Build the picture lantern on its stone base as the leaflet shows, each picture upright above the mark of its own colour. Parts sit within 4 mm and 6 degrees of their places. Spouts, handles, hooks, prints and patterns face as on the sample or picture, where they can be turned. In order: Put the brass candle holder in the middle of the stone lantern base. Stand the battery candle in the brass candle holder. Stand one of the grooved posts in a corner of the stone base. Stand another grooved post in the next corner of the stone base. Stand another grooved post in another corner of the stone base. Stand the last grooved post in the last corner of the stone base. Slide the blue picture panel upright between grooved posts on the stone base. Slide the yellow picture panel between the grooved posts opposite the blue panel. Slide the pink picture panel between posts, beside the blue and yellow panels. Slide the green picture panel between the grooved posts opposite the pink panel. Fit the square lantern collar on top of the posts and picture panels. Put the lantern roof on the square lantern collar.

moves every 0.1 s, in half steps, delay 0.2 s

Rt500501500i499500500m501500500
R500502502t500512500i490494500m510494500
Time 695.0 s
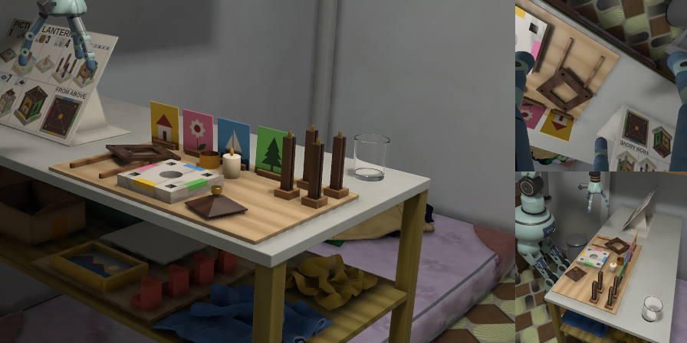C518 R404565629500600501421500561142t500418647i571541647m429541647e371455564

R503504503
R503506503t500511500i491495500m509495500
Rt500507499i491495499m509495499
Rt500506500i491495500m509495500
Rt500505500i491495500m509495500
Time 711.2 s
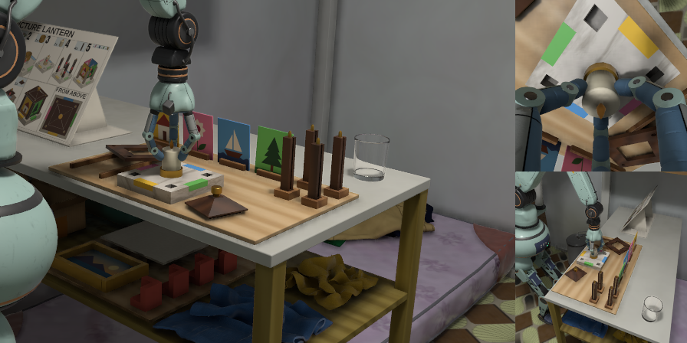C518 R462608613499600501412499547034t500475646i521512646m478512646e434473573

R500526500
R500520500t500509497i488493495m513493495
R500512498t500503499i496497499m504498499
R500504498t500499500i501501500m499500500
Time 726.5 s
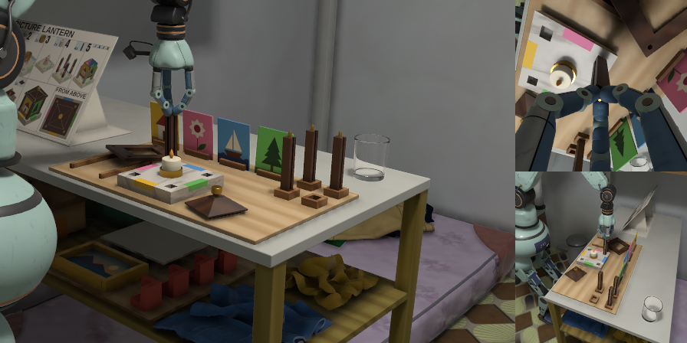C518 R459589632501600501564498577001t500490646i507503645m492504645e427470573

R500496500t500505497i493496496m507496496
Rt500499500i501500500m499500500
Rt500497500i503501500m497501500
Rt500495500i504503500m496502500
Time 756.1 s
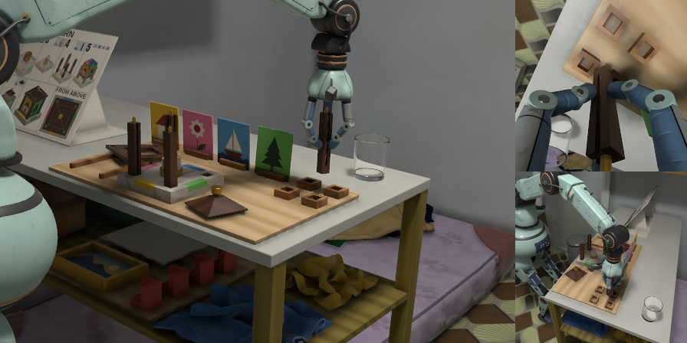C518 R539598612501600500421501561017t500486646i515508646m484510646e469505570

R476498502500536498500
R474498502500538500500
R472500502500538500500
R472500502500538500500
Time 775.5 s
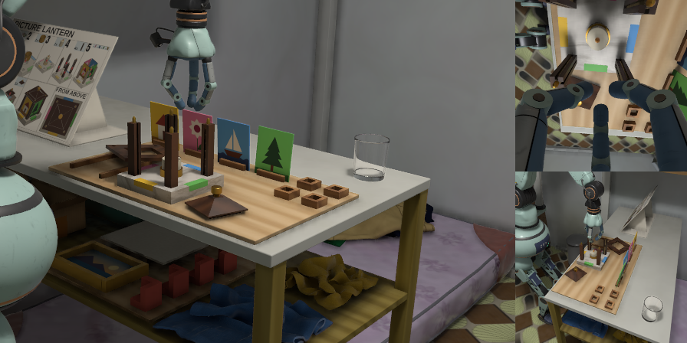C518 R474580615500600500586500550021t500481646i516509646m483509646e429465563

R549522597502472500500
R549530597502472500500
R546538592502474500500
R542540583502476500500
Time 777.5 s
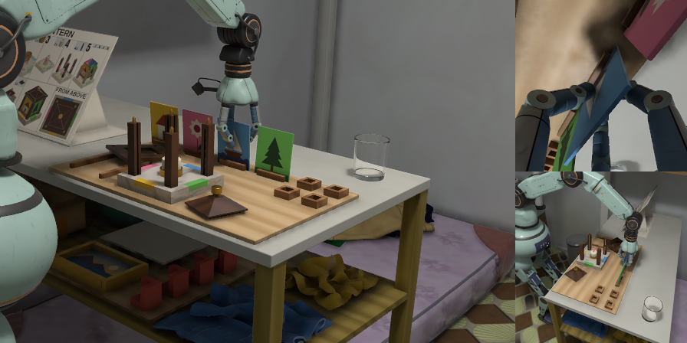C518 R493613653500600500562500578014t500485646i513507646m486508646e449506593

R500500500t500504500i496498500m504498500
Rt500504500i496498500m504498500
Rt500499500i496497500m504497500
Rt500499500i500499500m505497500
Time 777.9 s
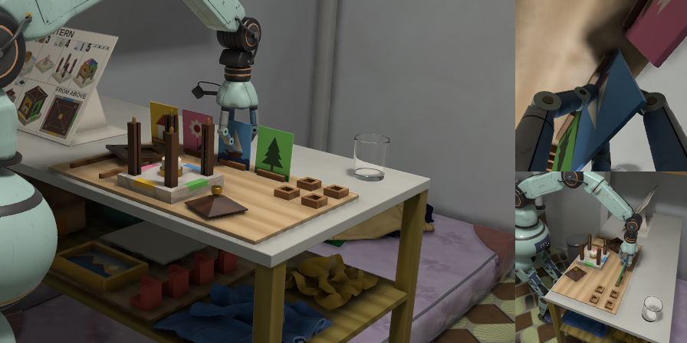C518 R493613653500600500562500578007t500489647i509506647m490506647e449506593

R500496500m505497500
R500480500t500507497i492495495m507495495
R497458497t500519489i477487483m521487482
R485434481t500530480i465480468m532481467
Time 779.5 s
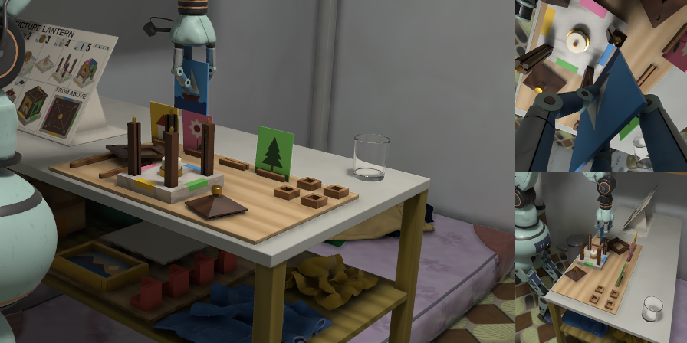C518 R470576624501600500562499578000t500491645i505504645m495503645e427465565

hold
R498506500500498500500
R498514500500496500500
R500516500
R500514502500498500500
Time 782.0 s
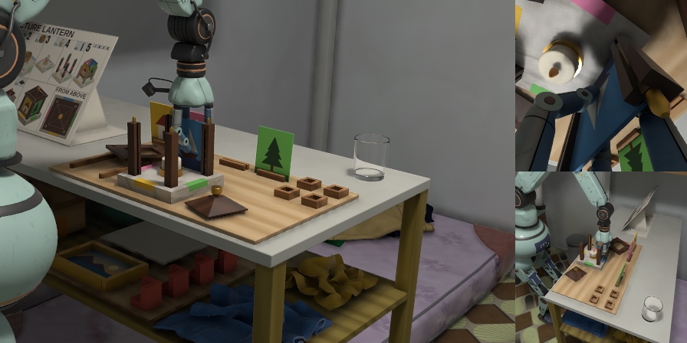C518 R470607624501600500560500580000t500491645i505504645m495503645e437479578

R500504500t500495500i504502500m496502500
hold
Ri502501500
Rt500501500i503501500m497502500
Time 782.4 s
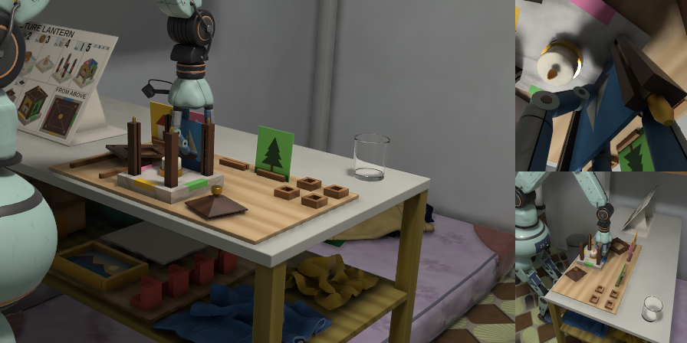C518 R470608624501600500560500580006t500486646i508506645m492505646e437479579

Rt500501500i503501500m496502500
Rt500500501i504501501
Ri503501501m497501501
Rt500499501i502501501
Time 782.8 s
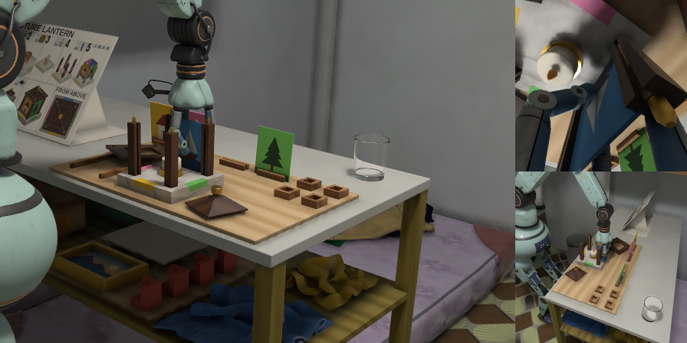C518 R470608624501600500560500580011t500486646i511507646m489507646e437479579

Rt500499500
R500496500
R500480500
R500458500
R500428500
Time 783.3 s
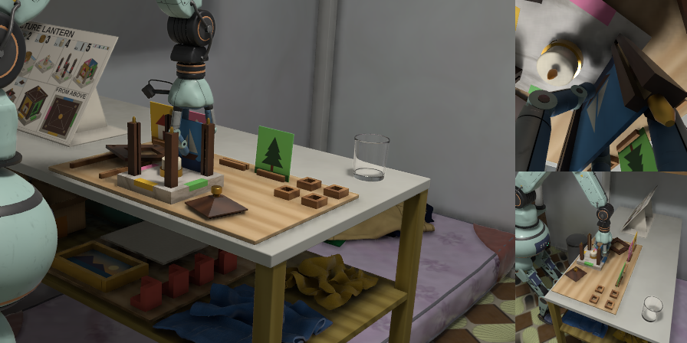C518 R470607624501600500560500580015t500484647i513508646m486508647e437478578

R499408502t500497500i503502500m497502500
R496404511
R492416527
R481456558498502500500
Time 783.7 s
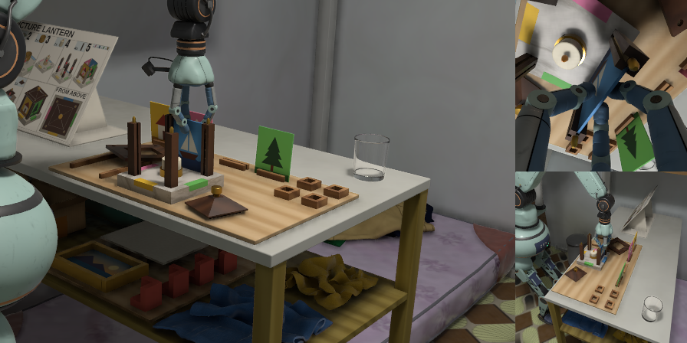C518 R470590624501600500560499580018t500483647i514508646m485509647e431470571

R471494589
R467516604
R467522604
R466522602502502501500
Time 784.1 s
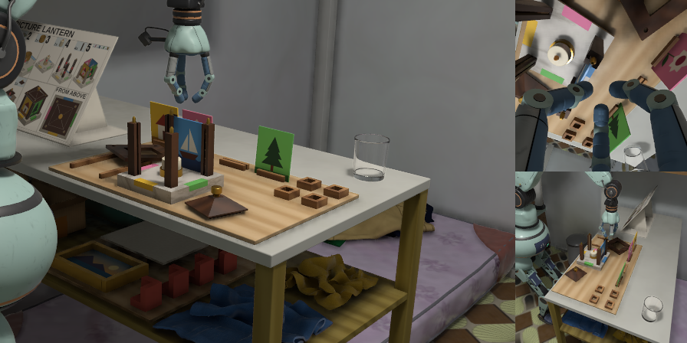C518 R465583639501600499561500579022t500481647i516509647m483510647e429474578

R466520602
R466520602
R468522602
R468522600502502500500
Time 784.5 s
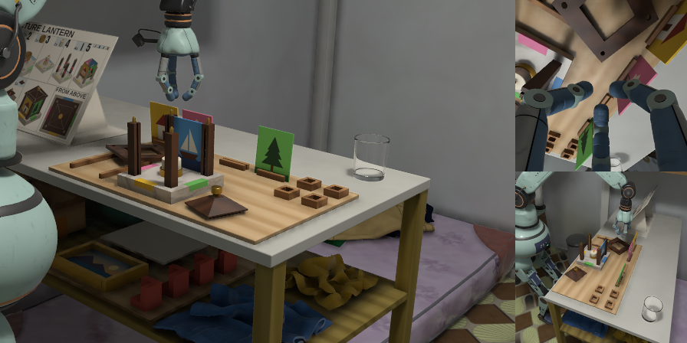C518 R458587661500600499562501579022t500481647i516509647m483510647e428487592

R470518591
R476514571
R485510549
R493504524
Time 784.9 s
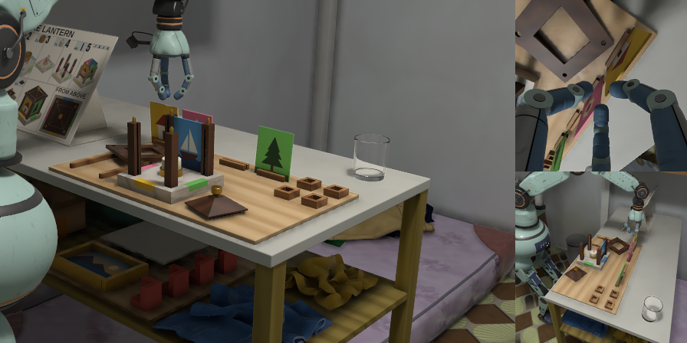C518 R451591682500600499562501578022t500481647i516509647m483510647e426504604

hold
R500500500
hold
R500502500
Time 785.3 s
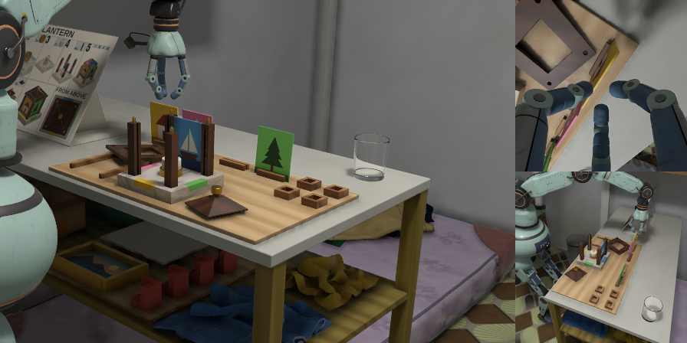C518 R449592686500600500562500578022t500481647i516509647m483510647e425507606

R500516500
R500532502
R500552502
R503568503502500501500
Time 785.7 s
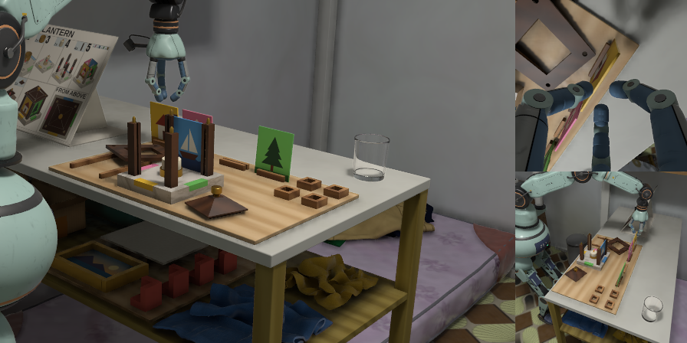C518 R449596686500600500562500578022t500481647i516509647m483510647e425509607

R503568503
R502558501t500505500i496498500m504497500
R500542502
R500528502t500505500i496498500m504497500
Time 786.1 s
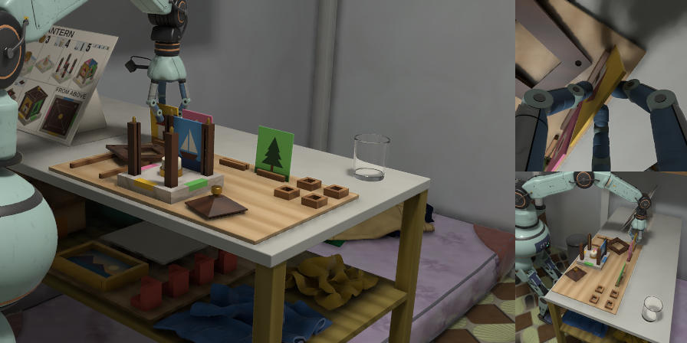C518 R450609687499600501563500578021t500482647i516509647m484510647e426516609

R500514502t500505500i496497500m505497500
Rt500505500i496497500m505498500
Rt500505500i496497500m505498500
Rt500501500i495497500m505497500
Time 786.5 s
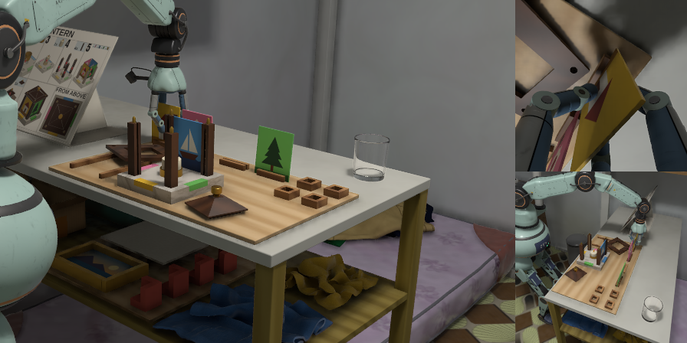C518 R450613687499600501563500578009t500488647i511506647m489506647e427518610

Rt500500499i499500499m505496499
Ri500500499m506496499
R500496500t500515493i485491490m515491490
R500480500t500527484i471483477m527484476
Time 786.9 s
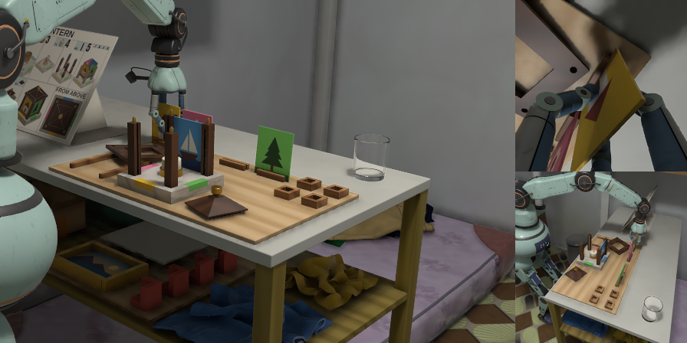C518 R450613687499600501562500578005t500488647i509506647m493505648e427518610

R500458498t500534476i464479464m534479463
R498430492i466479465
R494412483i466479465
R481422455
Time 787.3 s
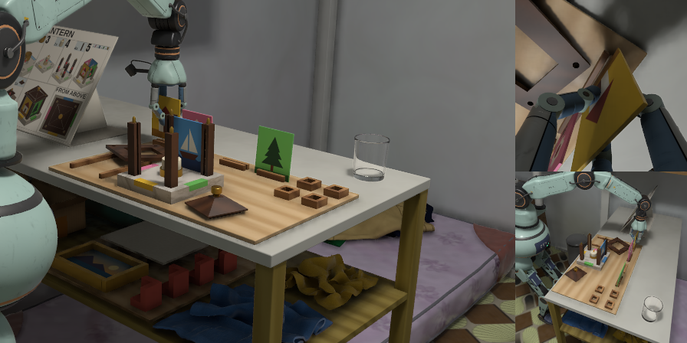C518 R450604687499600501562500578000t500492646i506505645m496504646e426512608

R468442425
R460456409t500530477m533479463
R459464403
R463466402
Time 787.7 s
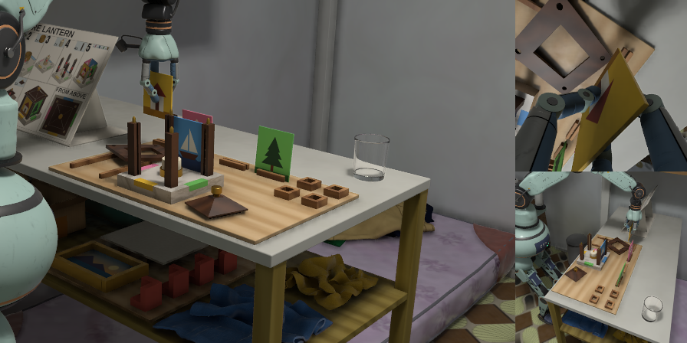C518 R444591673500600502562499578000t500492646i505505645m496504646e423490597

R469466401
R481466400
R492464397
R505464398
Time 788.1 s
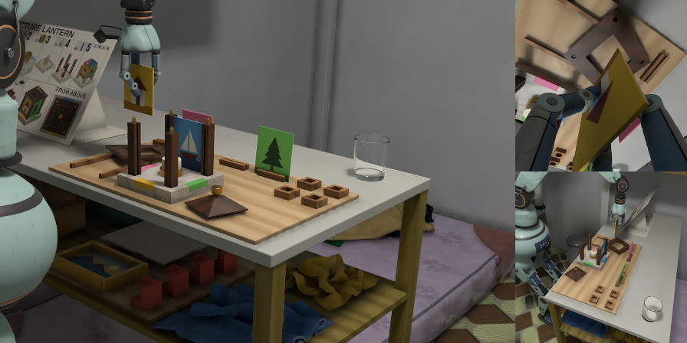C518 R437583651500600502562499578000t500492646i505505645m496505646e418472581

R516464400
R529464403
R539466405
R548468407
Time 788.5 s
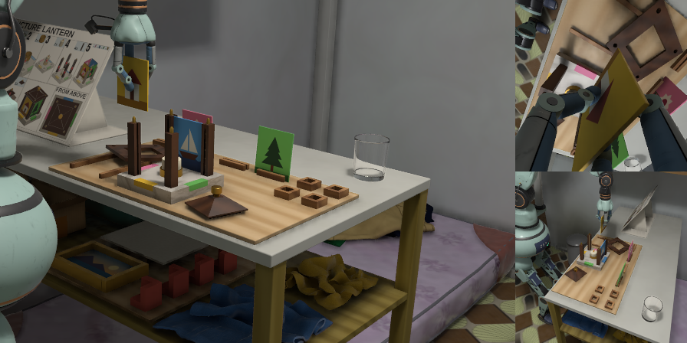C518 R440576629500600502563499578000t500492646i505505645m496505646e416461563

R550470408498502499500
R546486415
R540504427
R526524455
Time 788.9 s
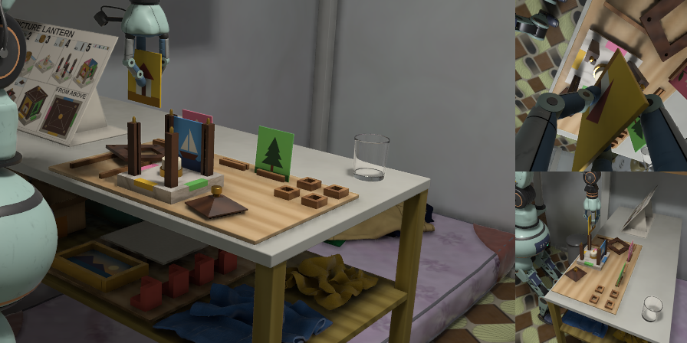C518 R450570609500600502563499578000t500492646i505505645m496505646e414455549

R511534485498500500500
R501526498
hold
hold
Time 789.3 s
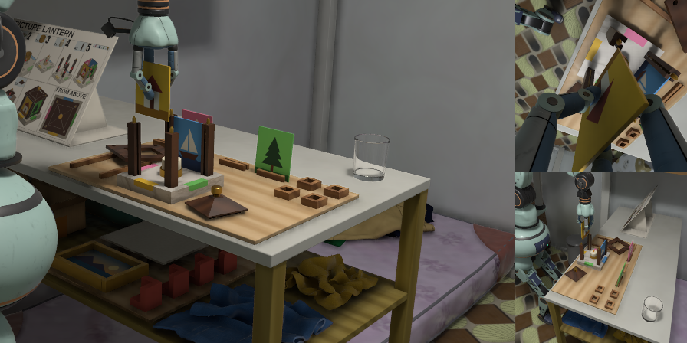C518 R454576603500600501563500578000t500492646i505505645m496505646e416456550

R500500500
hold
R500508502
R502514500500500498500
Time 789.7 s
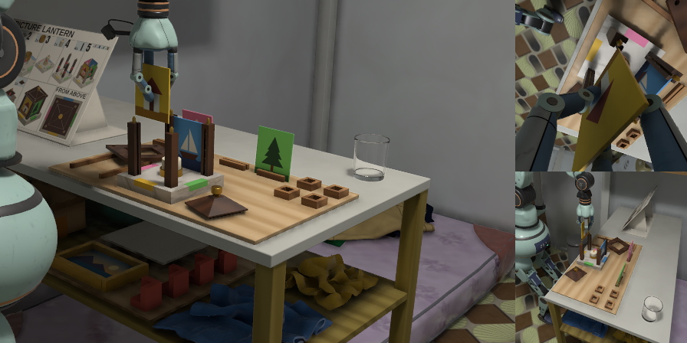C518 R454576603500600501563500578000t500492646i505505645m496505646e416456550

R502516500
R500514500500498498500
R500514500
R500512498
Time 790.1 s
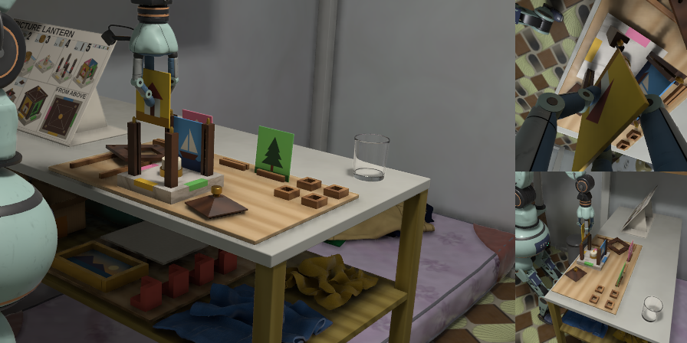C518 R454579603501600500563499578000t500492646i505505645m496505646e417456552

R500512498
R500510500
hold
hold
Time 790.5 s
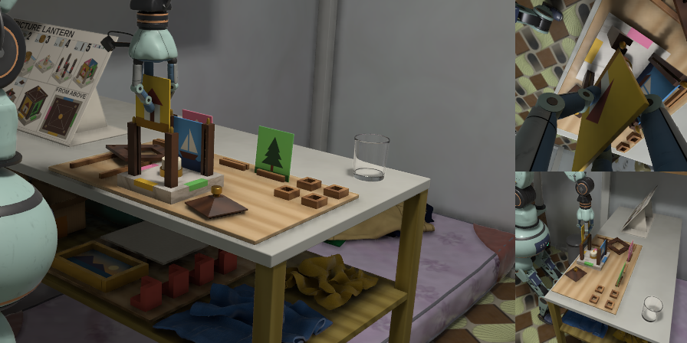C518 R454582603501600500562499578000t500492646i505505645m496505646e418457553

R500500500
hold
R500502500
R500514500
R500532500
R500548500
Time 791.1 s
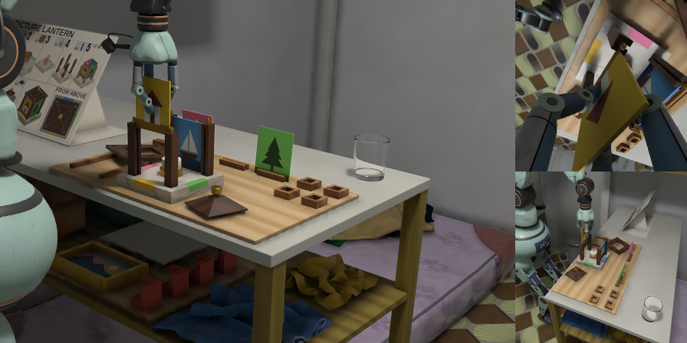C518 R454583603501600500562499578000t500492646i505505645m496505646e419458554

R500558500
R500562500
R500562498
R500558498
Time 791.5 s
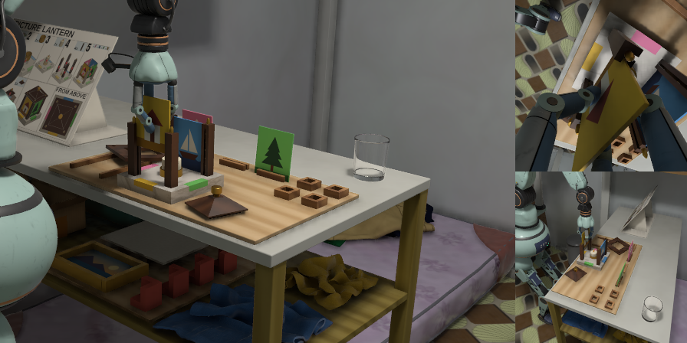C518 R454595603501600500563499578000t500492646i505505645m496505646e424462561

R500550500
R500538500
R498528500t500524484i473483476m527483474
R498514500t500509495i490494493m510493493
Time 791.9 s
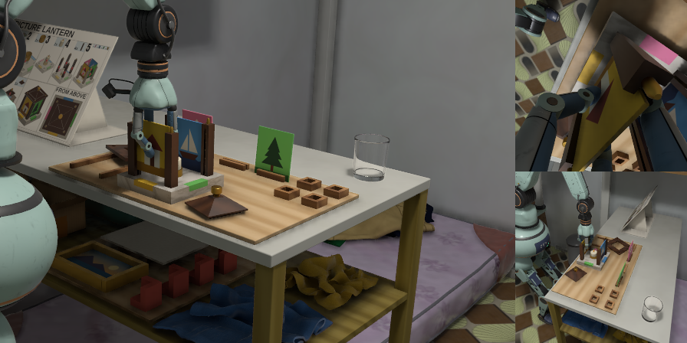C518 R454606603501600500563499578000t500492646i505505645m496505646e429467568

R500504500t500499500i501500500m499500500
Rt500497500i503501500m498501500
Rt500495500i504502500m496502500
Rt500494500i505502501m493503500
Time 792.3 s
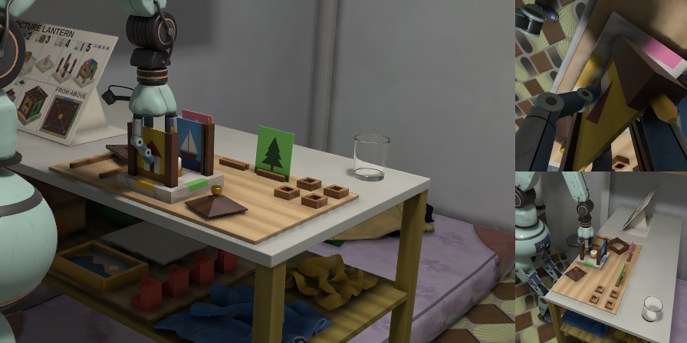C518 R454607603501600500563499578003t500490646i507506645m494506646e430468569

Rt500493500i505501501m493502500
Rt500497500i504501501
hold
hold
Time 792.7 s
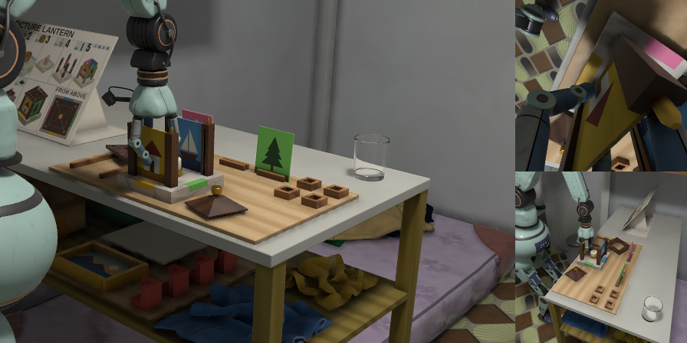C518 R454608603501600500563499578015t500483646i512507646m487508646e430469569

hold
R500480500
R500460500
R500436500
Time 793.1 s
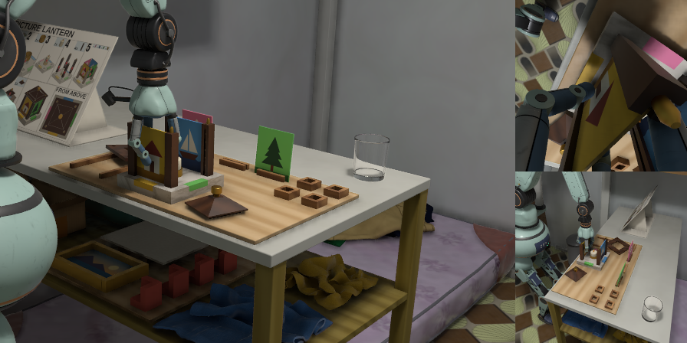C518 R454606603501600500563499578016t500483646i513508646m486508646e429468568

R500416500t500498500i503501500m497501500
R500404502
R503408512
R513438546
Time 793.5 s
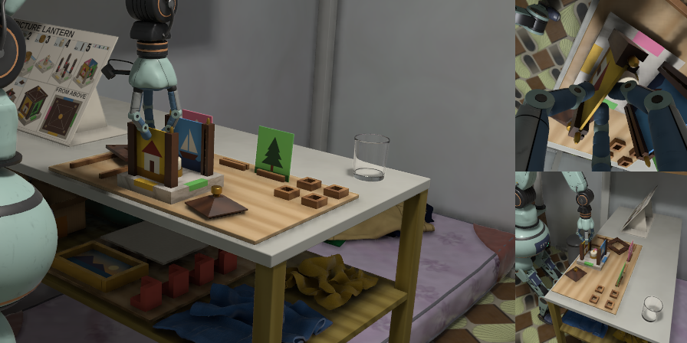C518 R454589603502600501562499578019t500482646i515509646m485509646e421460558

R523472581
R527494598
R528500600
R525502599
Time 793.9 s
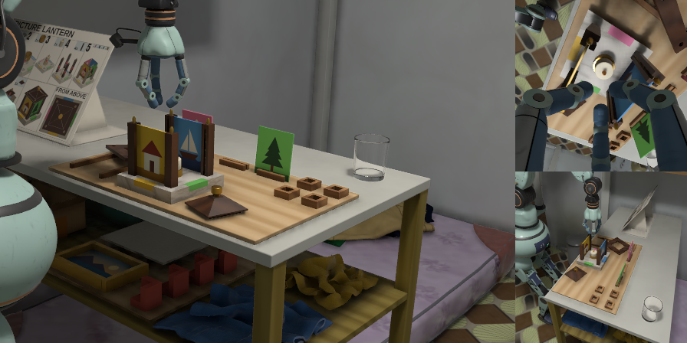C518 R458580618501600500563499578021t500481646i516509646m483509646e422462562

R526502601
R526506601500500502500
R527512598
R527520596
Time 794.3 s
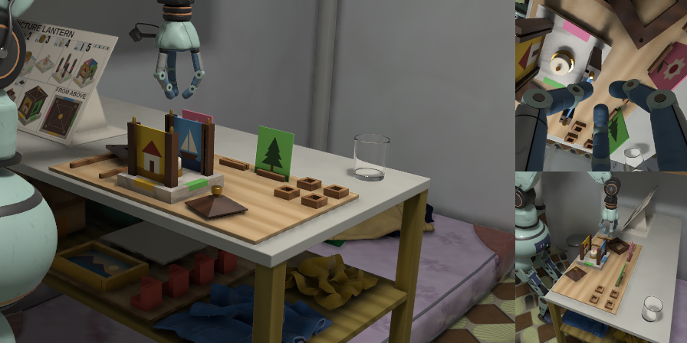C518 R463581640500600499563500578021t500481646i516509646m483509646e428472576

R524530595
R522538585
R520542577
R516536558
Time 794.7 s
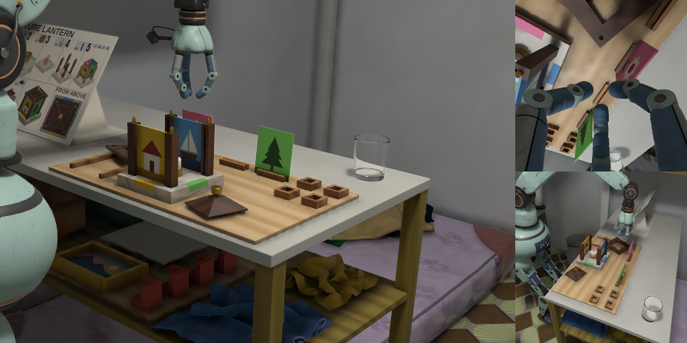C518 R468587660500600499562501578021t500481646i516509646m483509646e433488590

R511526537
R506512517
hold
hold
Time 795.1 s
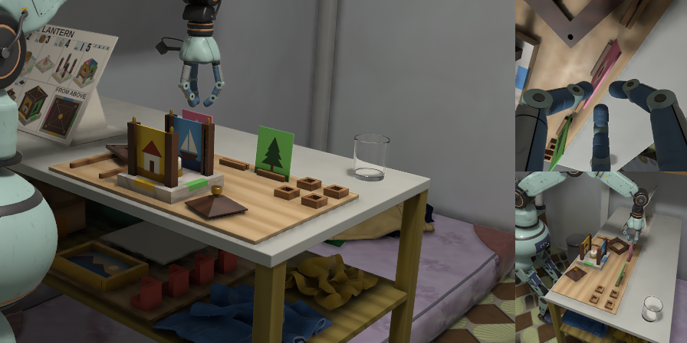C518 R471592669500600499562501578021t500481646i516509646m483509646e435498597

hold
R500514500
R500532500
R500554502
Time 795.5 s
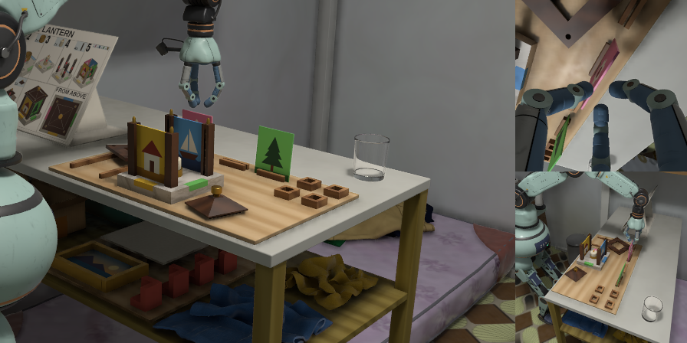C518 R471593669500600500562500578021t500481646i516509646m483509646e435498597

R501566504
R503566503
R502556501t500504500i496498500m504498500
R502542501
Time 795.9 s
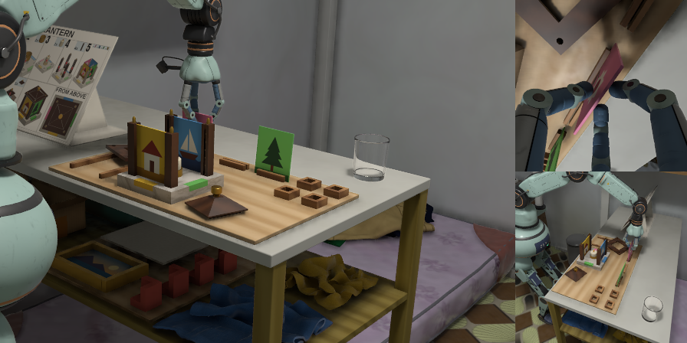C518 R471606670500600500563500578021t500481646i516509646m483509646e437505600

R500528502
R500514502502500500500t500504500i496498500m504498500
Rt500504500i496498500m504498500
Ri496498500m504498500
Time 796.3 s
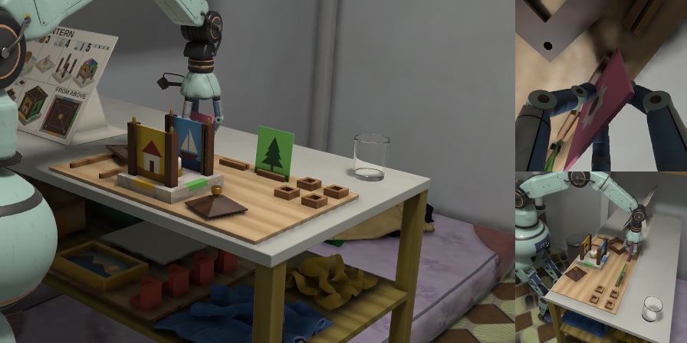C518 R471613670500600500563500578013t500486646i512507646m487507646e438509601

Rt500504500i496498500m504498500
Rt500499500i496497500m504497500
Rt500499500i500499500m504497500
R500496500m505497500
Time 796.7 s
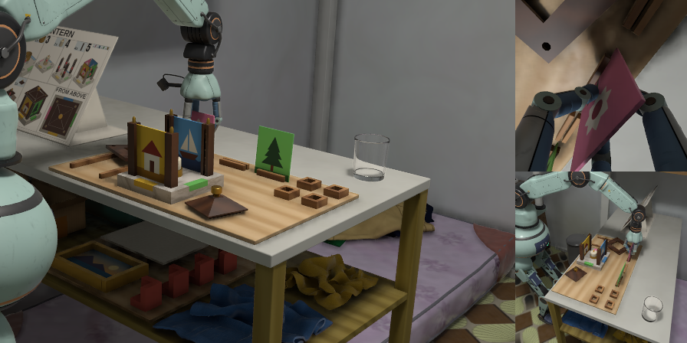C518 R471613670500600500563500578006t500489647i509506647m491506647e438509601

R500480498t500507497i492495495m507495495
R499460496500498500500t500519490i477487484m521487483
R496448493500488500500t500529480i466480468m532481467
R493444487500476500500t500531477i464480463m534480463
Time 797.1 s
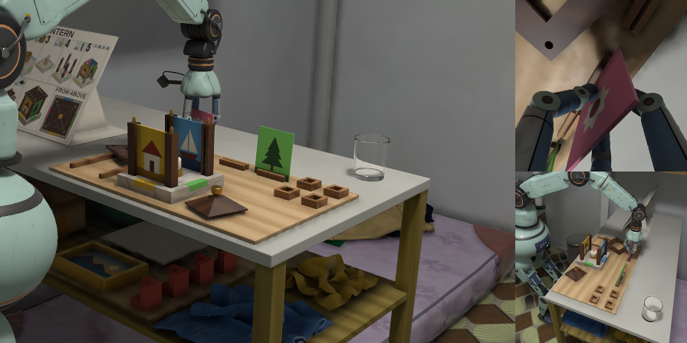C518 R471609670500600501562499578001t500489646i507504646m495503646e437506600

R492440483500466500500t500530478i465480464m534480464
R491440479498462500500t500529479
R491440479498462500500i466480465
R491440479500462500500
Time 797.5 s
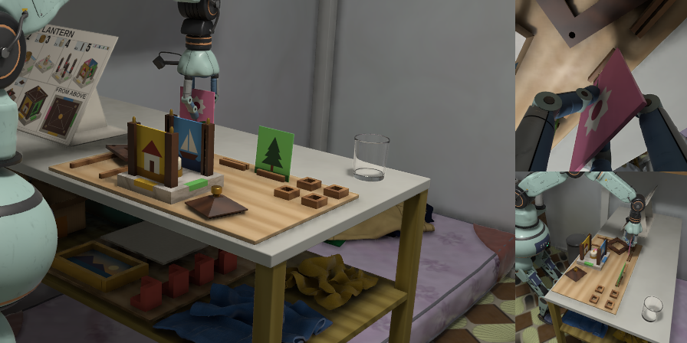C518 R470596666500600501543499591000t500491645i505503645m495503645e435496595

R491442478500462500500
R490446476498462500500
R490452474498462500500
R487458472498464500500
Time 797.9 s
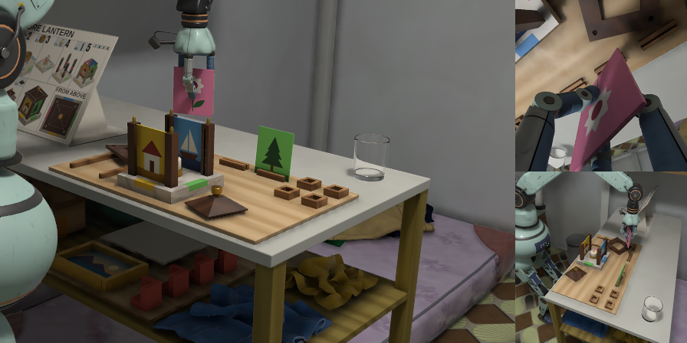C518 R468584661500600501515499599000t500491645i505503645m495503645e432486589

R486464468499464502500
R483468463500464502500
R481474455500462500500
R478480450500462500500
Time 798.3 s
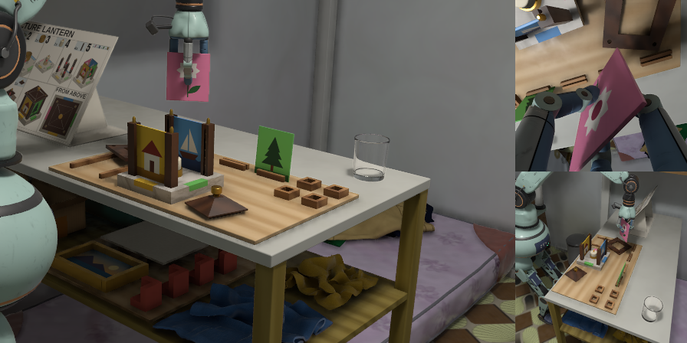C518 R465575654500600501487499599000t500491645i505503645m495503645e429478583

R475488446498462500500
R477496446498464500500
R478500448498464500500
R478500450500464500500
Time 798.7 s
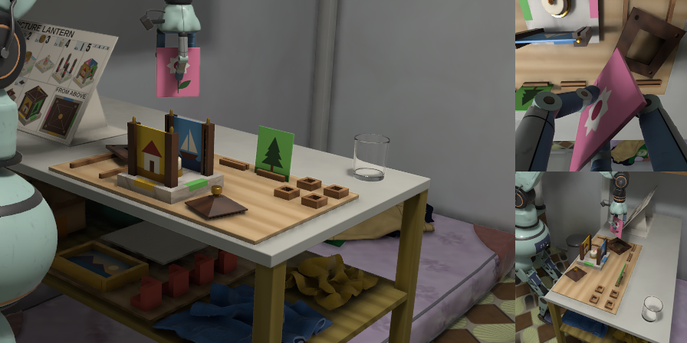C518 R460573643500600501459500591000t500491645i505503645m495503645e425469574

R476500448500464500500
R474500442498466500500
R476500442498466500500
R478504450500466500500
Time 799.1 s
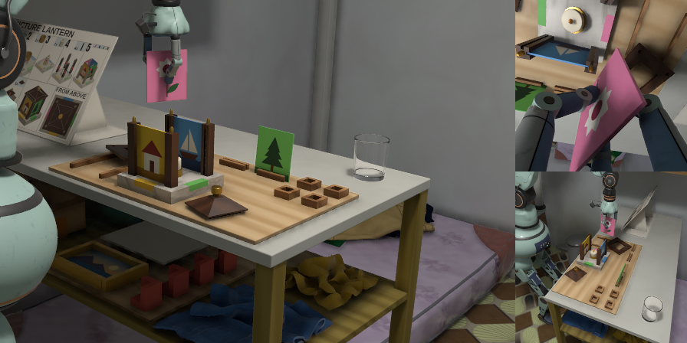C518 R454573631500600501436500577000t500491645i505503645m495503645e421463565

R483512461500474500500
R490516476498486500500
R495512489
hold
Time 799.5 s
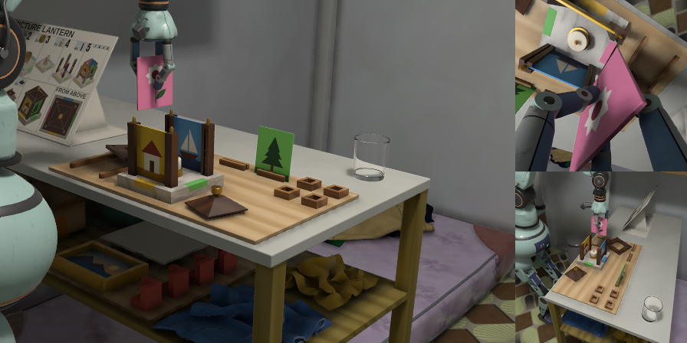C518 R451575622501600501423500564000t500491645i505503645m495503645e419460560

hold
R500500500
R500502500
R500508500502498501500
R500512502
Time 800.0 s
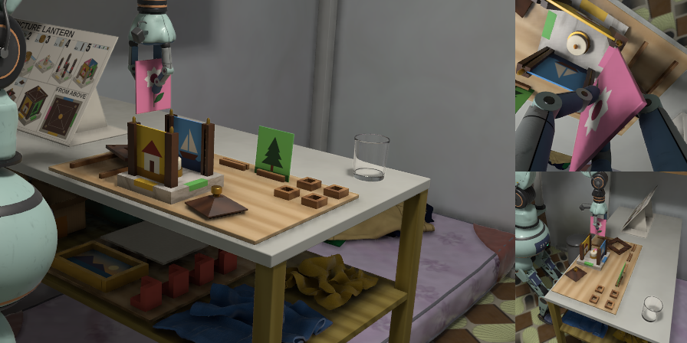C518 R451576622500600500423500564000t500491645i505503645m495503645e419460561

R500514502
R498514500502498500500
R498514500
R500512500
